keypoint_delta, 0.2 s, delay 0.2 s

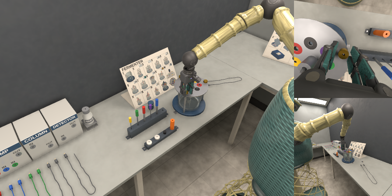R 214 911 1037, 0 100 0, -88 0 -47, 36. Base. Camera 1112, -2 68 73, 100 3 0

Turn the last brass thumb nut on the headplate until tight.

R499500499464500529538500473 B500500500
